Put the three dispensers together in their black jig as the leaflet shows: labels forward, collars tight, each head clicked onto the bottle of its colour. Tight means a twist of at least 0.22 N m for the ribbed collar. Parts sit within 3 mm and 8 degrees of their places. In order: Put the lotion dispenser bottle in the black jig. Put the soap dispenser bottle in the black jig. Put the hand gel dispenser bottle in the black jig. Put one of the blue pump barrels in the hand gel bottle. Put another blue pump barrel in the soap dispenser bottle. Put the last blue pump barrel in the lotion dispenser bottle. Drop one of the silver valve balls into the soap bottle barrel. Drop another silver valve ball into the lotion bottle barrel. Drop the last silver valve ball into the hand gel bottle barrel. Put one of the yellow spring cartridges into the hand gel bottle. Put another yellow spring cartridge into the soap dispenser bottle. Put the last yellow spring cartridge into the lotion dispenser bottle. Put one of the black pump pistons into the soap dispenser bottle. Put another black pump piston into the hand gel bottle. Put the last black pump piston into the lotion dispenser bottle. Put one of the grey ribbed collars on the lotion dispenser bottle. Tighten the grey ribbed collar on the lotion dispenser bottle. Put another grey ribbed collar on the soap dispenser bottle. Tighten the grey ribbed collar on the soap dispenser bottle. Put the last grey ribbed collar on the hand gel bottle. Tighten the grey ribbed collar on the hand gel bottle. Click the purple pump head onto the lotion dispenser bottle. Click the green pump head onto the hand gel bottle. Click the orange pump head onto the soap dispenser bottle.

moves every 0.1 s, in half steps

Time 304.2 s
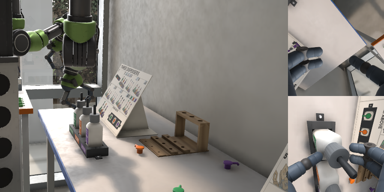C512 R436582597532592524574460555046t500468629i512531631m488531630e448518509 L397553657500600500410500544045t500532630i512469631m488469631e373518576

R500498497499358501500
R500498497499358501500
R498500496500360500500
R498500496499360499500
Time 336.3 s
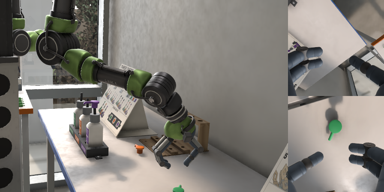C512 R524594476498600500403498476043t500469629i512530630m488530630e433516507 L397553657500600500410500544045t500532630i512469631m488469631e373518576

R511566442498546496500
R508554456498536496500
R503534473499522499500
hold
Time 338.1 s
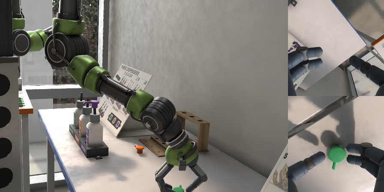C512 R526610467500600500400500501035t500473629i512525630m488525630e440517504 L397553657500600500410500544045t500532630i512469631m488469631e373518576

Rt500504500i500495500m500495500
Rt500504500i500495500m500495500
Rt500504500i500495500m500495500
Rt500504500i500495500m500495500
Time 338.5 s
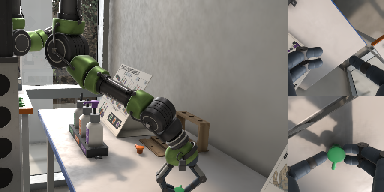C512 R526610467500600500400500501025t500478629i512520631m488520631e440517504 L397553657500600500410500544045t500532630i512469631m488469631e373518576

Rt500500501i500499500m500499500
Rt500506497i500496498m500496498
Rt500513492i500492495m500491495
R499490499t500517489i500488493m500488493
R499476501t500515491i500488494m500488494
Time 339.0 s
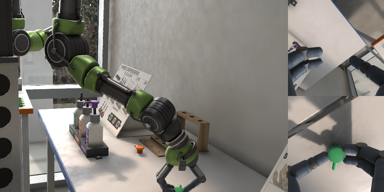C512 R526610467500600500400500501021t500480627i512519630m488519630e440517504 L397553657500600500410500544045t500532630i512469631m488469631e373518576

R495462520500492500500i500487494m500487494
R494452544501482501500t500514493
R490446570501468501500
R489442588501460501500
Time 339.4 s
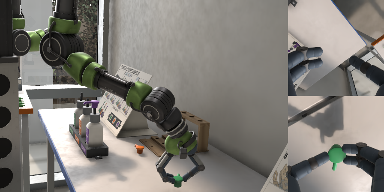C512 R526603473500600500400500492021t500481627i512518630m488519630e435517506 L397553657500600500410500544045t500532630i512469631m488469631e373518576

R487438605503452503500
R484438614504448504500
R480438621504442507500
R479440622503440508500
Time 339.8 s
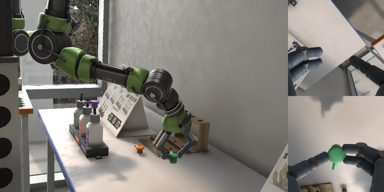C512 R524594489498600500406498467021t500481627i512518630m488519630e427515504 L397553657500600500410500544045t500532630i512469631m488469631e373518576

R475442624503438508500
R470446626503438508500
R465448626502436510500
R459450623502438510500
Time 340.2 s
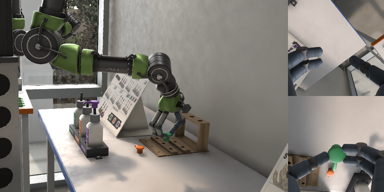C512 R519583513493600498427493432021t500481627i512518630m488519630e424514497 L397553657500600500410500544045t500532630i512469631m488469631e373518576

R450452621503438508500
R439454618503440506500
R429456614504442501500
R419458608504444498500
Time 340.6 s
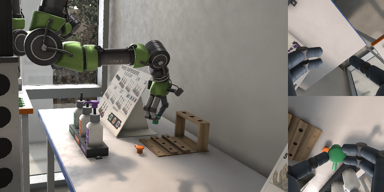C512 R511576531491599495452491413021t500481627i512518630m488519630e426514489 L397553657500600500410500544045t500532630i512469631m488469631e373518576

R412460601506446497500
R404464597507446496500
R400466593507448496500
R397470590508450497500t500513494
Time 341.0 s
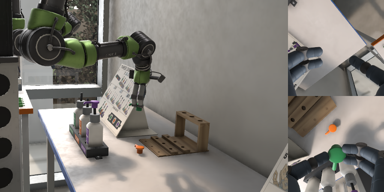C512 R494569550496600495485494401021t500481627i512518630m488519630e428513480 L397553657500600500410500544045t500532630i512469631m488469631e373518576

R394470587508450497500
R390474586507450498500
R388476585506452500500
R387478583504454501500
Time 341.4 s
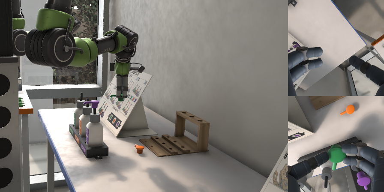C512 R476564565500600497514497401021t500480628i512518630m488518630e437514474 L397553657500600500410500544045t500532630i512469631m488469631e373518576

R387480583504454501500
R385482582501456501500
R385484582500458500500
R384486580499460501500
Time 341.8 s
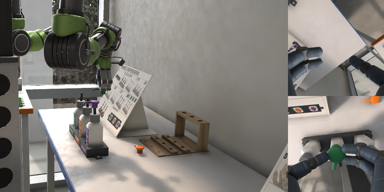C512 R457561579501600498539497408021t500480628i512518630m488518630e447516480 L397553657500600500410500544045t500532630i512469631m488469631e373518576

R387488578497464500500
R394490573496468502500
R409494563494474500500
R424496552494480500500
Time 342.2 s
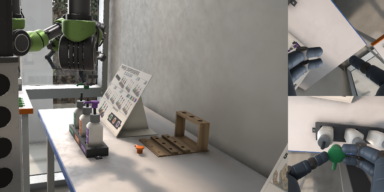C512 R440560592502600495556495418021t500480628i512518630m488518630e451518495 L397553658500600500410500544045t500532630i512469631m488469631e373518576

R452498531497488500500
R475498515
hold
hold
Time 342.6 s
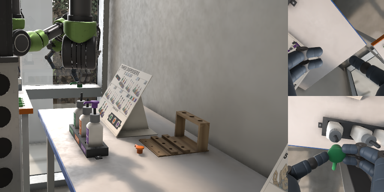C512 R433560596503600494561493421021t500480628i512518630m488518630e450518501 L397553658500600500410500544045t500532630i512469631m488469631e373518576

hold
hold
R508510500504502501500
R516520501509504503500
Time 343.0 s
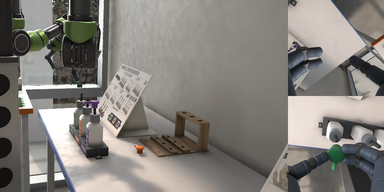C512 R434560596503600494561494421021t500480628i512518630m488518630e450518500 L397553657500600500410500544045t500532630i512469631m488469631e373518576

R515526498
R508524497
R503518497
R501514499
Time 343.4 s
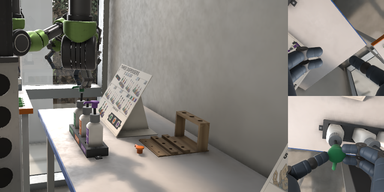C512 R436564596501600497559497420021t500480628i512518630m488518630e450518498 L397553657500600500410500544045t500532630i512469631m488469631e373518576

R500512497
R500510497
hold
hold
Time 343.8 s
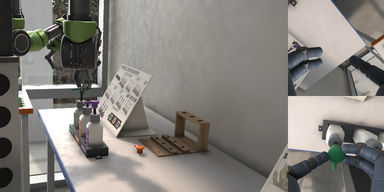C512 R436566596502600497559497420021t500480628i512518630m488518630e451518498 L397553658500600500410500544045t500532630i512469631m488469631e373518576

hold
R494504497499500504500
R491508497496502510500
R493512499
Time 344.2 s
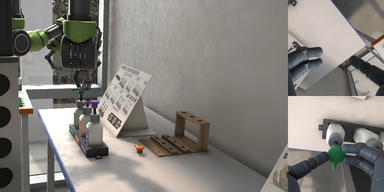C512 R435566596500600497559498420021t500480628i512518630m488518630e450518498 L397553657500600500410500544045t500532630i512469631m488469631e373518576

R497516497
R498518496499500501500
R500520494
R500522494
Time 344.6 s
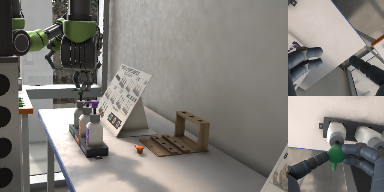C512 R435568596497600496559499419021t500480628i512518629m488518629e450518498 L397553657500600500410500544045t500532630i512469631m488469631e373518576

R500522494
hold
R500512494
R500502494
